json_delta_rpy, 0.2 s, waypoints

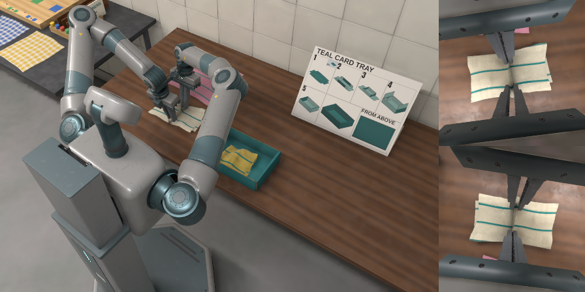R 536 204 22, -19 -1 -98, -6 100 0, 3. L 452 200 22, 19 1 -98, 6 -100 0, 12. Base. Camera -333 -737 1257, 48 42 -77, 62 -78 -4

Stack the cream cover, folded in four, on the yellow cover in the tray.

{"right": {"position": {"x": 0.8, "y": -0.1, "z": -0.4}, "rotation": {"roll": 0.1, "pitch": -0.2, "yaw": 0.0}, "grip": 0.03}, "left": {"position": {"x": -2.5, "y": -0.2, "z": -1.0}, "rotation": {"roll": 0.0, "pitch": 0.1, "yaw": 0.0}, "grip": 0.08}, "base": {"forward": 0.0, "left": 0.1, "turn_left": 0.0}}
